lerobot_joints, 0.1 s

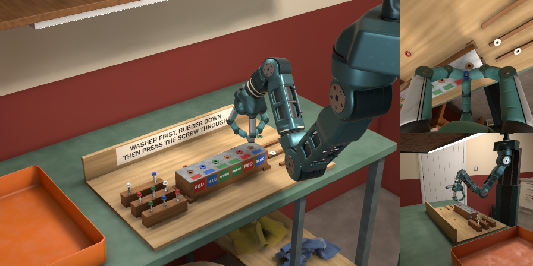R joints 43 29 112 29 -108 152, 435 -261 109, 1 0 -100, -100 -5 -1, 13, tips 0 -15 136, 13 7 136, -13 7 136. Torso joints 656. Base. Camera -156 1149 987, 41 -77 -49, -88 -47 -1
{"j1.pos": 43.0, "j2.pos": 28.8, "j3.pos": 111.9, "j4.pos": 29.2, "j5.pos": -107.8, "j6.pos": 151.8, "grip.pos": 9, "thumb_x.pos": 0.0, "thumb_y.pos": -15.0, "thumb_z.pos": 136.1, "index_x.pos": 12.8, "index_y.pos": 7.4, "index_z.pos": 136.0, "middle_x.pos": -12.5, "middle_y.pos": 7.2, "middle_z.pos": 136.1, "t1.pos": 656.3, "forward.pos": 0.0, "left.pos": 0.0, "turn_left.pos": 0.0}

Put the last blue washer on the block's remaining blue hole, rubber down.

{"j1.pos": 43.8, "j2.pos": 28.7, "j3.pos": 112.0, "j4.pos": 29.0, "j5.pos": -108.2, "j6.pos": 151.3, "grip.pos": 0, "thumb_x.pos": 0.0, "thumb_y.pos": -11.9, "thumb_z.pos": 133.9, "index_x.pos": 7.9, "index_y.pos": 4.4, "index_z.pos": 132.9, "middle_x.pos": -8.9, "middle_y.pos": 5.2, "middle_z.pos": 133.8, "t1.pos": 656.3, "forward.pos": 0.0, "left.pos": 0.0, "turn_left.pos": 0.0}
